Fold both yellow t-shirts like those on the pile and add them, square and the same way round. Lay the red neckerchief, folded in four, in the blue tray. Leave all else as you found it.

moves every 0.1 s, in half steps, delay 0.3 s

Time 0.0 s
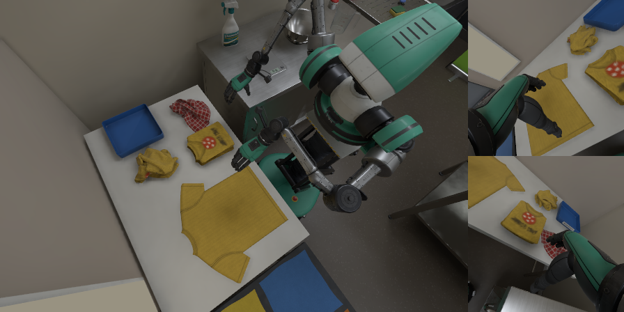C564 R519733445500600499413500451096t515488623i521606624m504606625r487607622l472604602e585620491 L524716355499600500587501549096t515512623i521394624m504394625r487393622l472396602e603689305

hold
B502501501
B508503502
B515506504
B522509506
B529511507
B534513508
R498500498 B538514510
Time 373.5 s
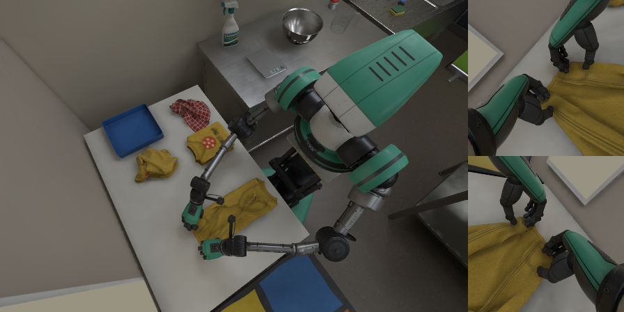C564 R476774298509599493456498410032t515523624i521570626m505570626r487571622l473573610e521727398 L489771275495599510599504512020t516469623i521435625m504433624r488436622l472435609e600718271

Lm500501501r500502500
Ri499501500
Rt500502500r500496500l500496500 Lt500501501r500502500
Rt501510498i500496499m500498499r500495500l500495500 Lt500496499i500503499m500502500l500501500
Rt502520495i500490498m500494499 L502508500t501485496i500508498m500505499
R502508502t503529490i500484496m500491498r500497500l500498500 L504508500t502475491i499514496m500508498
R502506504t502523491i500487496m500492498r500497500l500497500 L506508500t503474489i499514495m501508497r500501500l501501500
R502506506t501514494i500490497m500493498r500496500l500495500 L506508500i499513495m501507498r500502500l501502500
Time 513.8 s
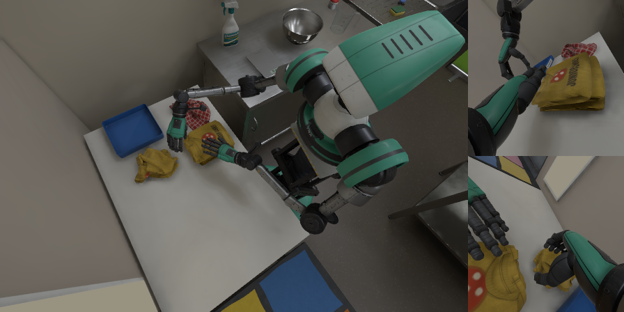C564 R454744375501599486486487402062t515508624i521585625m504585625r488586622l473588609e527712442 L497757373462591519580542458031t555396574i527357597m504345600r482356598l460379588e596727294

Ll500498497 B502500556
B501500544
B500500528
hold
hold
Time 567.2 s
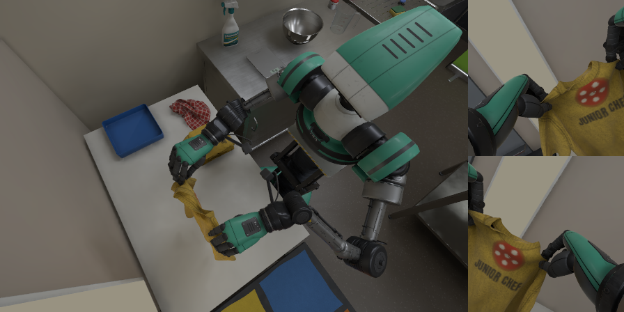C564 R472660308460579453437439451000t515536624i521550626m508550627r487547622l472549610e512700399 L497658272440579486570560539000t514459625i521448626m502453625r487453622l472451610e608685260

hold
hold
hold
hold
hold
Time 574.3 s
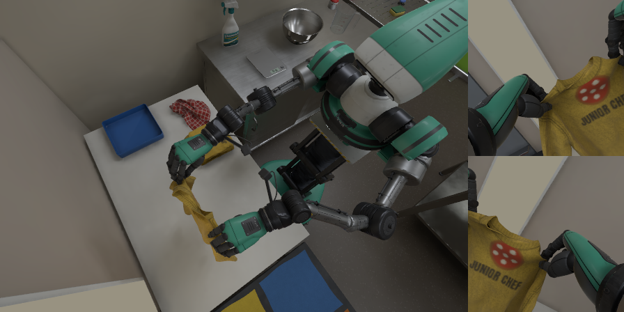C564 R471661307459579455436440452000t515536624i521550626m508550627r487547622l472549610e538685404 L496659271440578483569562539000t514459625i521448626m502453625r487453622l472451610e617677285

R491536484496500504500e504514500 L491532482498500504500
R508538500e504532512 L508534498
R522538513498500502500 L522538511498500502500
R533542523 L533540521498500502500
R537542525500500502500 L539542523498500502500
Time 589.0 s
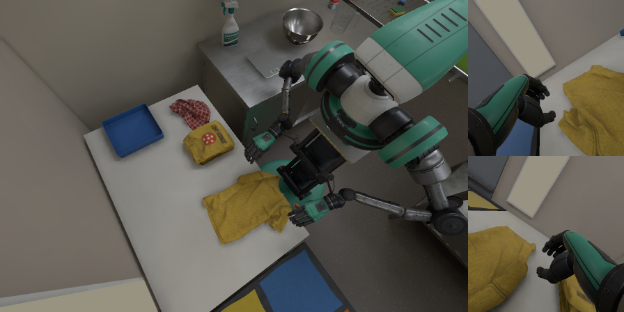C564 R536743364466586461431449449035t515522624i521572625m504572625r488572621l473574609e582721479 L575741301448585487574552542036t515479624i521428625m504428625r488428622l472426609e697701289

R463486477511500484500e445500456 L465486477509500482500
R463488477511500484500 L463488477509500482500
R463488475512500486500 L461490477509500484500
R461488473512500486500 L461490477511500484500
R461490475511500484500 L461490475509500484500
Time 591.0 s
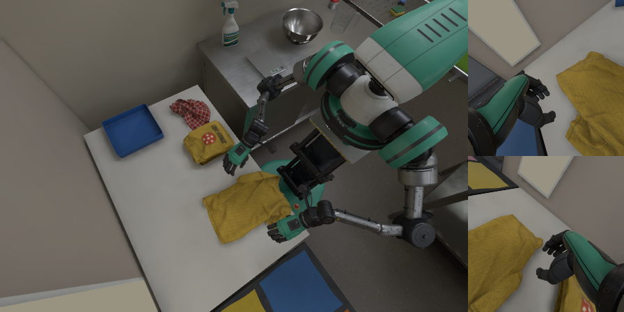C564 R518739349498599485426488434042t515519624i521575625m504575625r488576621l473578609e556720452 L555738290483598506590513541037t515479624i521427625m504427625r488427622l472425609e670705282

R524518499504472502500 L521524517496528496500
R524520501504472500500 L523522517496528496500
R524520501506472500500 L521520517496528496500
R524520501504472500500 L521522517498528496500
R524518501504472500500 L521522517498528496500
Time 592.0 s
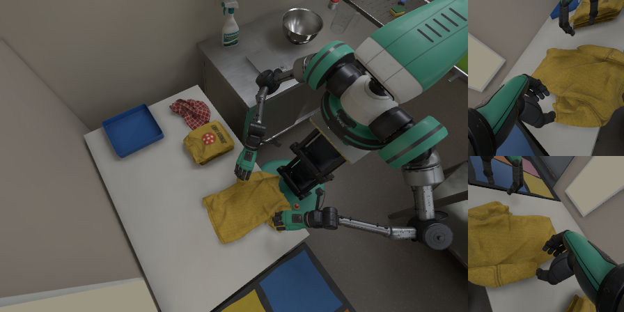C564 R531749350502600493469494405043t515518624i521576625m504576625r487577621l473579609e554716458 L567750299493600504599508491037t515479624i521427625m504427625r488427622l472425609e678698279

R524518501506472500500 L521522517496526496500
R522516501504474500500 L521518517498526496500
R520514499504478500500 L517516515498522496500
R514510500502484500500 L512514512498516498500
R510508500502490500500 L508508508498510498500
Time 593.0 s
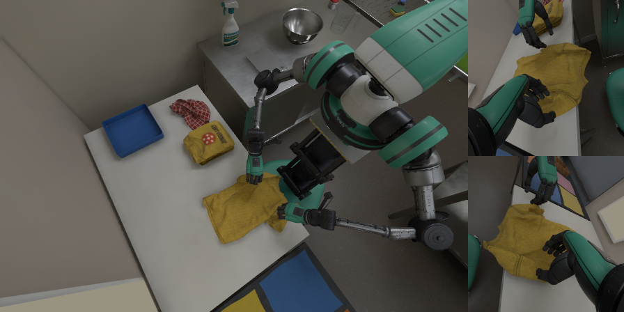C564 R541757350501600500508500400043t515518624i521576625m504576625r487577621l473579609e552715456 L575759306500600500588500453037t515479624i521427625m504427625r488427622l472425609e678698279

R502502500498500500500t500503500i500497500m500497500r500497500l500498500 L504502502500500502500t500498500i500502500m500503500r500503500l500502500
R506508500496498502500t500505500i500495500m500495500r500495500l500495500 L508504504498500504500t500496500m500501500
R510512502494498504500t500505500i500495500m500495500r500495500 L514510506498498504500t501486497i500507499m500504499
R512516504494496504500t501508499i500496499m500498499l500496500 L516514507498498506500t500498500i500501500m500501500
R512518504494496504500t500501500i500499500m500499500l500498500 L514516506496498508500t500491498i500505499m500504499
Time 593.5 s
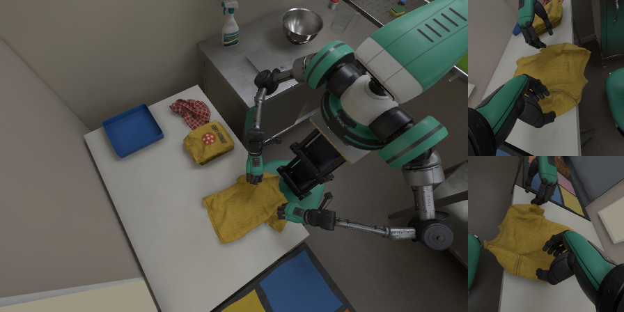C564 R541757350501600500508500400042t515519624i521575625m504575625r487576621l473578609e552715457 L576759306500600500588500453037t515479624i521428625m504428625r488427622l472425609e678698279

R510520504494496506500t500505499i500496500m500498500r500499500 L512516504496500508500t499506502i500498501m500500501
R506520502494496506500t501513497i500492499m500495499 L508516504498500506500
R504520500494496504500t500498500i500501500m500499500 L506518504498500504500
R502520500m500502500 L502520502
R502522500t499491502 L500520500
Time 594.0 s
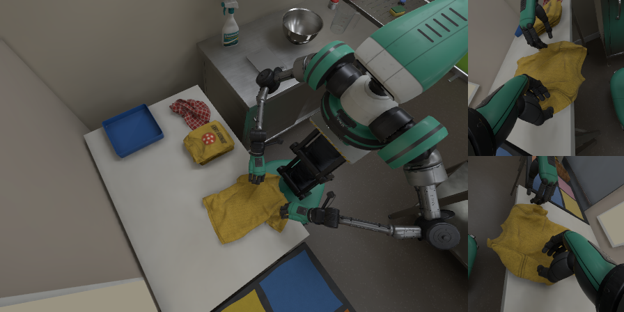C564 R544762351497600494512495401026t515527624i521568625m504569625r488571621l473573609e555716460 L579763308493600497589505454026t515472624i521432625m504431625r488430622l472427609e683696280

R500520500 L500518500
R500516500 L500516500e496502500
R500512500 L500512500e496500498
R500508500 L500508500
L500506500
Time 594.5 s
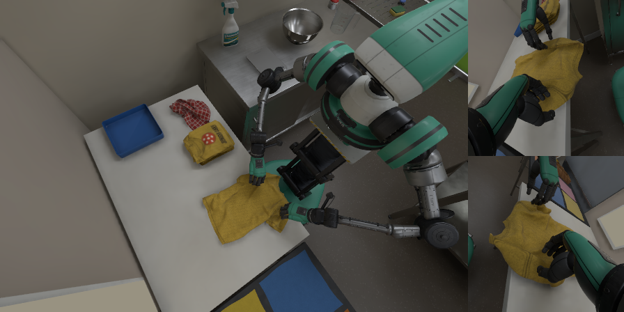C564 R544767351496600492513493401032t515523624i521570625m504570625r488570621l473573609e557717461 L579768308492600497589505454031t515476625i521430626m504430626r488430622l472427609e683698281

hold
hold
hold
hold
hold
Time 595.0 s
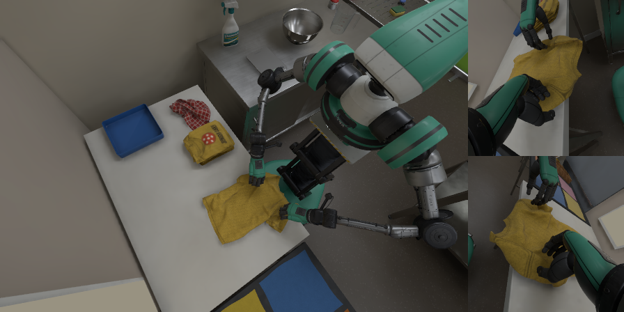C564 R544769351495600492513493401032t515523624i521570625m504570625r488570621l473573609e557718461 L579770308492600497589505454031t515476625i521430626m504430626r488430622l472427609e682698281

R500502500 L500502500
R500504500 L500504500
R500506500 L500504500
R500506500 L500504500
R500504500 L500504500
R500504500 L500504500
R500504500 L500504500
R500504500 L500506500
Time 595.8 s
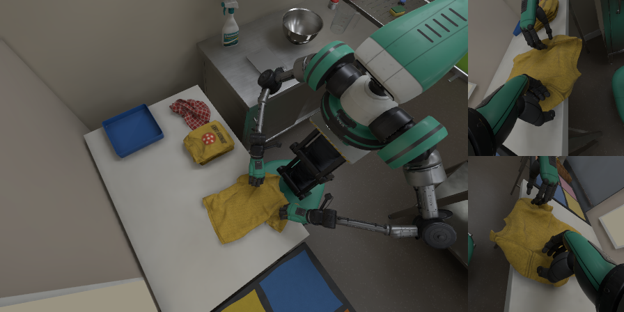C564 R544770351495600492513493401032t515523624i521570625m504570625r488570621l473573609e557718460 L579771308492600497589505454031t515476625i521430626m504430626r488430622l472427609e682699281

R500504500
L500502500
hold
hold
L500500500
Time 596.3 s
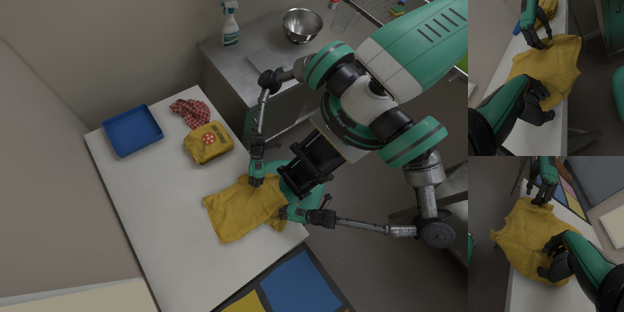C564 R544771351495600492513493401032t515523624i521570625m504570625r488570621l473573609e558718460 L579772308492600497589505454031t515476625i521430626m504430626r488430622l472427609e682699281

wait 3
R500502498 L500502500
R500504498 L500504500
R500504500 Lt501500499
R498504500
hold
R500504500
R500504500t500501500 L500504500
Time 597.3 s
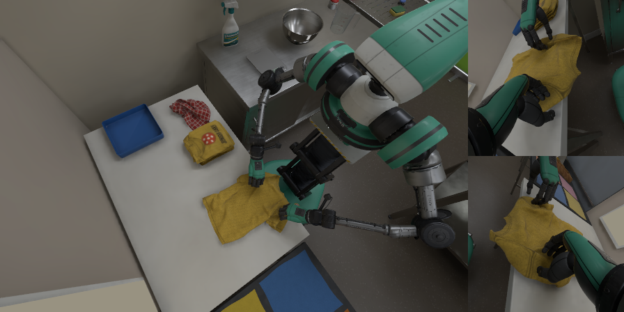C564 R544772350495600492513493401032t515523624i521570625m504570625r488570621l473573609e558719460 L579773308492600496589505454031t515476624i521430626m504430626r488430622l472427609e682699281

R500504500 Lm500500499
Li500500499
hold
R500502498 Lt501500501
hold
R500502500t501500500 Li500500501
hold
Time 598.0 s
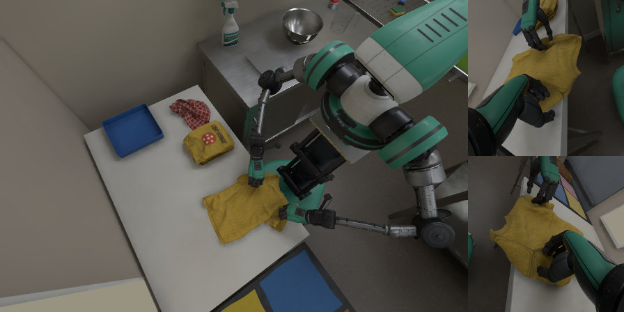C564 R544773350495600492513493401031t515524624i521570625m504570625r488570621l473573609e558719460 L579773308492600496589505454031t515476624i521430625m504431625r488430622l472427609e682699281

Rt500503500i500498500m500498500r500498500l500497500 Lt500497500i500501500m500502500r500503500l501503500
R500502502492500498500t500505500i500496500m500496500r500495500l500495500 Lt500495500i500506500m500504501r500506500l501505500
R500500506486498496500i500495500l500495500 L498504502r500506500l500505500
R498502508488498498500t500505500i500495500m500496500r500495500l500495500 L496504502t500494500i500505500m500505500r500506500l500505500
R496504506t501504500i500495500m500496500r500495500l500495500 L494502502t500494500i500506500m500506500r500506500l500505500
R498504506t501504500i500495500m500496500r500495500l500495500 L496502502t500494500i500506500m500505500r500506500l500506500
R498504506t500503500i500495500m500496500r500495500l500495500 L496502502t500494500i500506500m500505500r500506500l500506500
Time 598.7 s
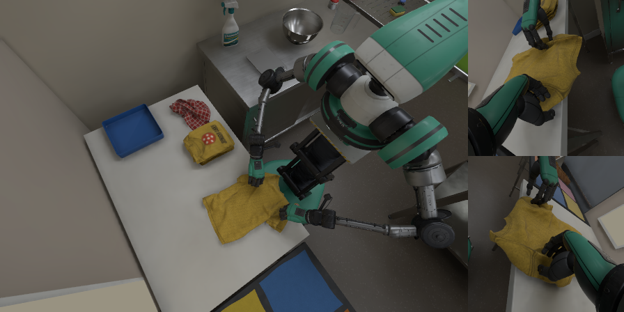C564 R544773351497599487514487402023t514528624i521565625m504567625r488566621l472568609e559718463 L579772308492600496589505454024t515473625i521435626m504434626r488436622l472432609e681700281

R498504506t500504500i500495500m500496500r500495500l500495500 L496502502t500494500i500506500m500506500r500506500l500506500
R498504508i500495500m500495500r500495500l500495500 Lt500494500i500507500m500505500r500506500l500506500
R498504508t500503500i500495500m500495500r500495500l500495500 L498504500t500494500i500507500m500506500r500506499l500506500
R498504506t500503500i500494500m500495500r500495500l500494500 L498504500t500494500i500508499m500506500r500506499l500506500
R498504506t500503501i500494500m500495500r500494500l500494500 L498504502t500493500i500507498m500506500r500505500l500506500
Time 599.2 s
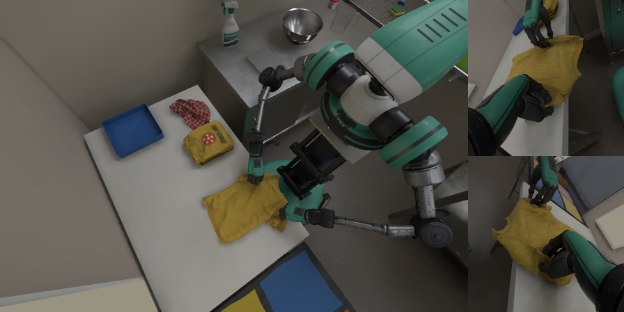C564 R544773352496599485514486402011t515534624i521559626m504561625r488559622l472560609e559717464 L578772308492600497589506454008t515466625i521442626m504442626r488444622l472440610e681700281

Ri500493499m500495500r500494500l500494500 L498504502t500492499m500506499l501505500
Rt500504500i500493498m500494500r500494500 L498504500t502484494i499510496m501505497
Rt500507500m500494500 Lt503471487i498516493m501508495
Rt500503499i499496499m500493499 Lt505461481i497521490m501510494
Rt502515495i498489496m501495497
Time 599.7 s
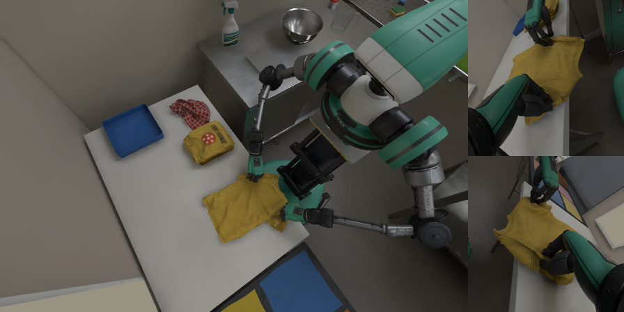C564 R544773354496599485514486402000t515538625i522553626m504554626r487550622l472550610e559717465 L577772309492600497589506454000t514462626i522449626m503450627r488453622l472450610e680701282

R498504504t503528488i497482493m501491495 L500502500
Rt505537481i497478489m501489493 L500502500
R498504502t505536482i496478490
Ri494480490
Ri496479490
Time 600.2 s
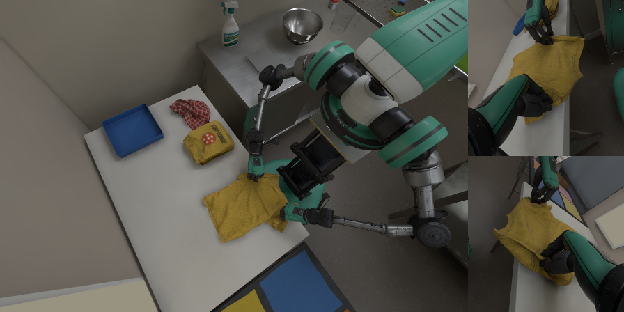C564 R544773354496599485514486402000t514539625i523551626m504551627r487547622l472549609e559717466 L577772309492600497589506455000t513460625i521449626m502451625r488453622l473451610e680701282

hold
hold
hold
hold
hold
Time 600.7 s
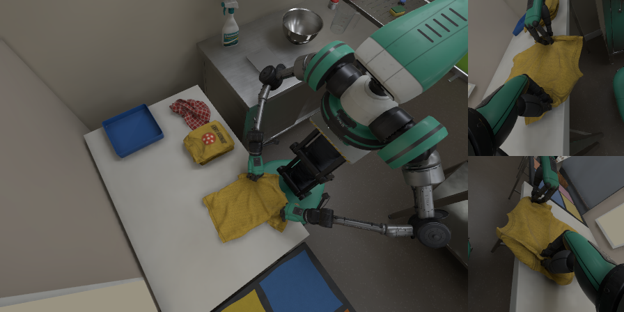C564 R544773354497599485514486402000t512542624i522551626m501551626r487547622l472549609e559717466 L577772309492600497589506455000t513459625i521449626m502450625r488453622l473451610e680701282

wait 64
R498496502500504500500 L500496498500498502500
R498488502498506498500 L498488498500496502500
R496478504498508498500 L496478496502494502500
R496470504498510498500 L496472492504494504500
R496468504498512498500 L494468490504492504500
R494470506496512498500 L494470490502492504500
R492470506496512498500i497478490 L492470490504492504500
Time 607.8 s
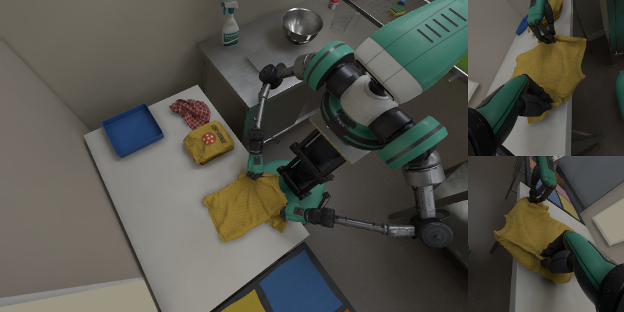C564 R543769355497599484508485402000t512542624i522551626m501551626r487547622l472549609e559716468 L576769308490599498590508458000t513459625i521449626m502450625r488453622l473451610e682699281

R492472506496512498500 L492470490504490506500
R488472504496514498500 L490472490506488506500
R486474502496514496500t507534483 L490474488506488506500
R484476503494516496500 L488472486506490506500t506465482
R482478503494514498500 L488474486504490506500
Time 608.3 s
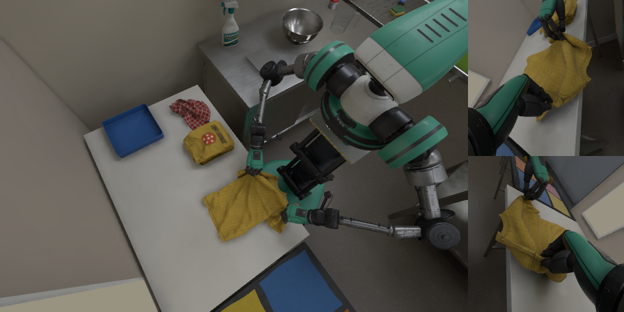C564 R541761356497598481496481402000t512542625i521551626m501551626r487547622l472549609e560714471 L574761305486599501593513466000t513458625i521449626m502450625r488453622l473451610e683696280

R480480503496514498500 L488476486504490506500
R482482503496512498500 L490480488504490504500
R488488500498508498500 L492486490504492504500
R490492500498506498500 L494490494
R494494500 L496494496500498502500
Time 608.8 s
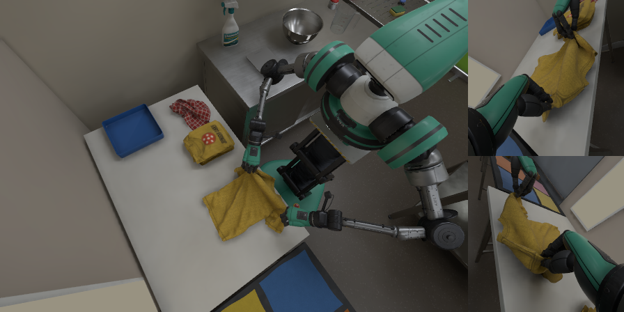C564 R536756357497597478484478404000t512542625i521551626m501551626r487547622l472549609e561713473 L571755302481598503595519475000t512458625i521449626m502450626r488453622l473451610e684695280

hold
hold
hold
R500500500
hold
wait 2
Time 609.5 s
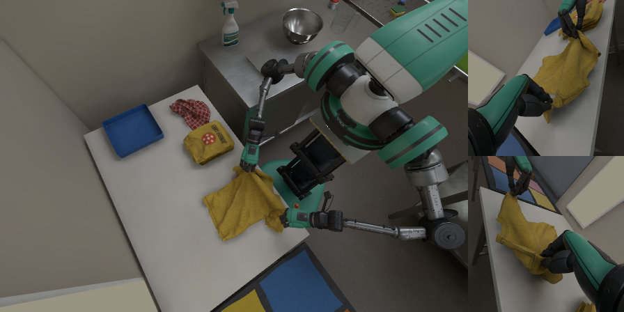C564 R534755357497597477480477405000t512542625i521551626m501551626r487547622l472549609e561713473 L570753301479598504595521478000t512458625i521449626m502450626r488453622l473451610e684695279

hold
hold
hold
hold
hold
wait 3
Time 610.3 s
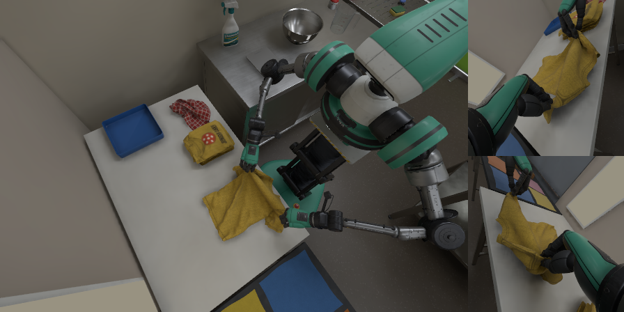C564 R534755357497597477480476405000t512542625i521551626m501551626r487547622l472549609e561713473 L570753301479598504595521478000t512457625i521450626m502450626r488453622l473451610e684695279

hold
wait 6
R494490498498502500500 L496492496500498502500
R486482494498506502500 L488482492500494502500
R476470491496510502500 L480470487500492504500
R472464489494510502500 L473464483502490506500
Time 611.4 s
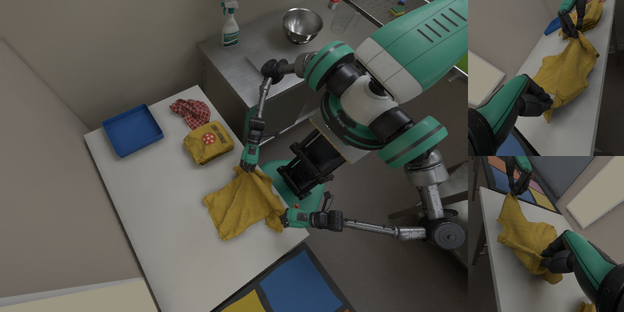C564 R534755357497597477480476405000t512542625i521551626m501551626r487547622l472549609e561713473 L570753301479598504595521478000t511457624i521451625m502449626r488453622l473451610e684695279

R468460487494512502500 L473460481502488508500
R468460487494512502500 L473460481500488508500
R468458487494512502500 L471458479500488508500
R468458487494512502500 L471460481500488506500
R468458487494512504500 L471460481500488506500
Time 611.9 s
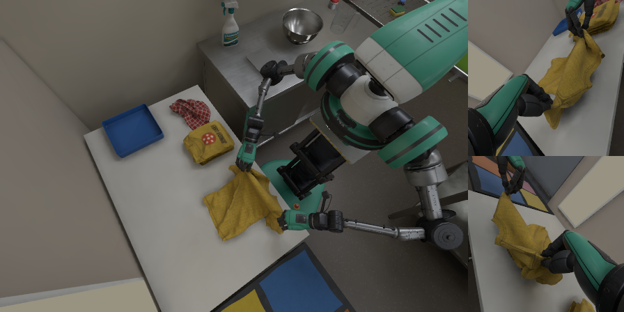C564 R528747354494596473473473408000t512542625i521551626m501551626r487547622l472549609e560714471 L565746298475597503596525486000t511457624i521451625m502450626r488453622l473451610e683695279

R470460487494512504500 L473460481500488508500
R470458487494512504500 L473458479500486508500
R469460485494512502500 L473458481500488508500
R469458485494512502500 L473460481500488508500
R469460485494512502500 L471458481500488508500
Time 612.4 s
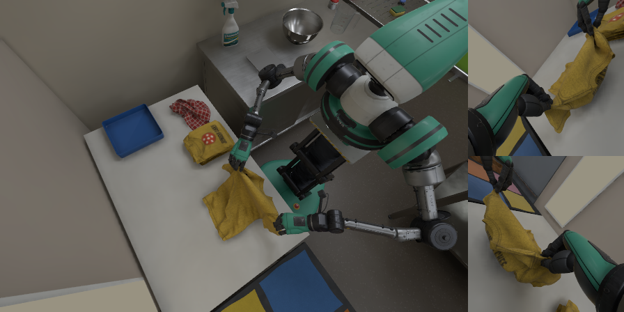C564 R519736350488594469463467413000t512542625i521551626m501551626r487547622l472549609e557716465 L556734292468595500595532498000t512457624i521451625m502450626r488453622l473451610e678697279

R469458485494512504500 L471460481500490506500
R469458485494510504500 L471458481498492506500
R471458485496508504500 L473458481498492506500
R471458485496506502500 L473458483498492506500t507467483
R471458483496506502500 L473460481498492506500
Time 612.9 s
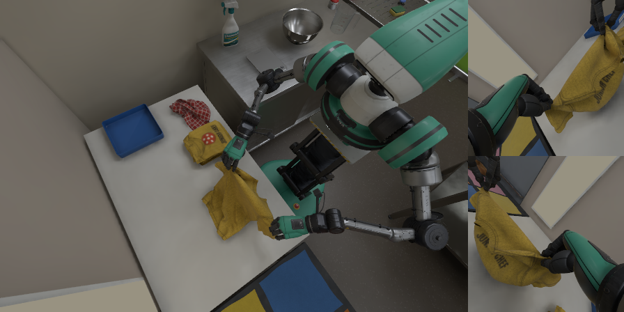C564 R510725345482592466455461419000t512542625i521551626m501551626r487547622l472549609e554716458 L549723286462593498592538507000t512457624i521451625m502450626r488453622l473451610e672700279

R469458483496508504500 L471460481498492504500
R469460483496508504500 L471458481498494506500
R469458485496508504500 L471458481498494506500
R471458485496506502500 L473458481498492506500
R471458485496506502500 L473458481498492504500
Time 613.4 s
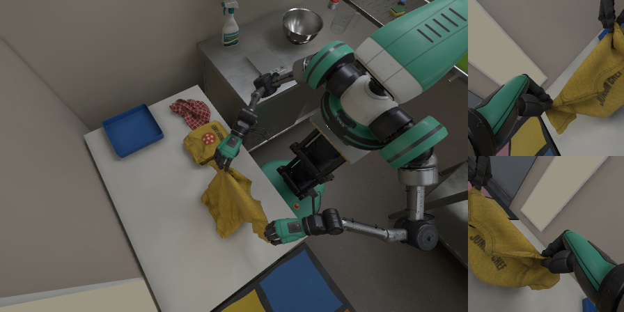C564 R502714341478591464451458424000t512542625i521551626m501551626r487547622l472549609e549715450 L541712281458591494590542513000t512457624i521451625m502450626r488453622l473451610e664701279

R471458483496508504500 L473458483500494506500
R471458483496508504500 L473458481498494506500
R471456485494508504500 L473458481498492506500
R471456485494508504500 L473458483498492506500
R471456485496508504500 L473458483498492506500
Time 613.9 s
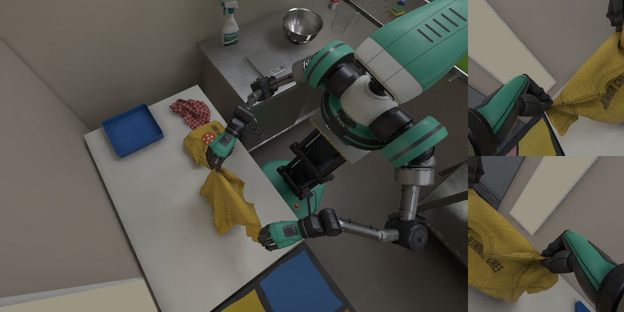C564 R495703336474589462448454428000t512542625i521551626m501551626r487547622l472549609e545712441 L534701276454589491587547518000t511457624i521452625m502449626r488453622l473451610e656700278

R473458485496506502500 L473456483498494506500
R471458485496506502500 L473456481498494506500
R471456485496508504500 L473458481498492504500
R473456485496508504500 L473458483498492504500
R473456485496506504500 L475456485500494504500
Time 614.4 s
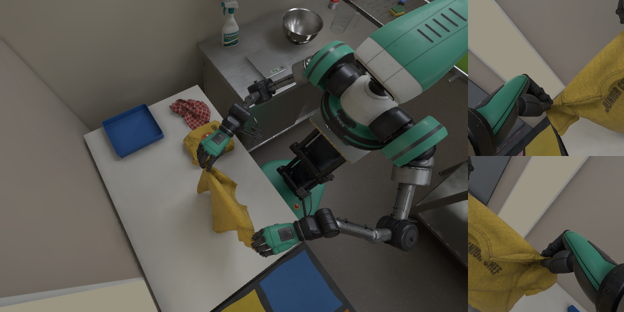C564 R487692331470587461445450433000t512542625i521551626m501551626r487547622l472549609e541707433 L526690271451586487583551522000t511457624i521452625m502449626r488453622l473451610e646698279

R473456485498506502500 L475456485500494504500
R473454485498506502500 L475454483498494504500
R473454485498504502500 L475454483498494504500e468472501
R475454485498504504500 L475454483498494502500
R476454487498506504500 L477454483498492502500
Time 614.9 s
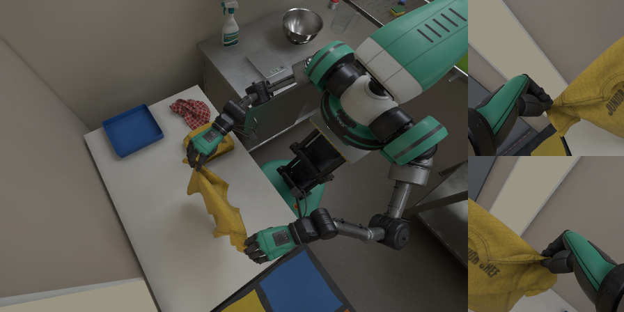C564 R480681327466585461442448438000t512542624i521551626m501551626r487547622l472549609e538700425 L519678267449584484580554527000t511457624i521452625m502450626r488453622l473451610e637693280

R476454487498506502500 L475456485498494502500
R476454487498506502500 L475456485498494504500
R475454485498506502500 L477454485498494504500
R478458487498504502500 L479458485498494504500
R482462491498504502500 L484464487498494502500
